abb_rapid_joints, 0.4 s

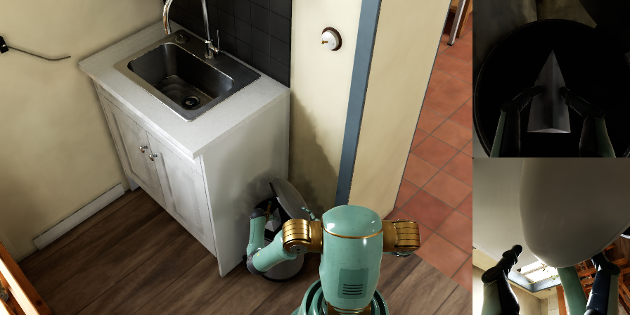R joints 47 19 -79 88 -104 -22 -20, 423 134 472, 57 82 4, -33 27 -90, 66, tips 0 -39 97, 0 38 97. L joints 25 31 -7 84 55 -50 54, 499 247 372, 56 -34 -75, -49 -87 3, 16, tips 0 13 96, 0 -13 96. Torso joints 21. Camera -797 248 2115, 69 7 -72, 4 -100 -6
T_ROB_R: MoveAbsJ [47.2,18.5,-78.6,88.5,-103.8,-21.6,-20.2], vmax, fine, tool0;
T_ROB_R: g_MoveTo 66.1;
T_ROB_R: Set_thumb [0.0,-38.7,96.5];
T_ROB_R: Set_index [0.0,38.3,96.8];
T_ROB_L: MoveAbsJ [25.3,30.6,-6.6,83.9,55.2,-50.3,54.3], vmax, fine, tool0;
T_ROB_L: g_MoveTo 15.8;
T_ROB_L: Set_thumb [0.0,13.5,95.8];
T_ROB_L: Set_index [0.0,-13.3,96.5];
Set_torso [21.4];

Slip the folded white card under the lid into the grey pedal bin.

T_ROB_R: MoveAbsJ [47.2,18.5,-78.6,88.4,-103.8,-21.5,-20.2], vmax, fine, tool0;
T_ROB_R: g_MoveTo 63.2;
T_ROB_R: Set_index [0.0,35.4,97.6];
T_ROB_L: MoveAbsJ [28.4,23.9,-10.3,70.9,52.2,-42.0,49.2], vmax, fine, tool0;
T_ROB_L: g_MoveTo 1.3;
T_ROB_L: Set_thumb [0.0,2.3,91.5];
T_ROB_L: Set_index [0.0,4.5,88.5];
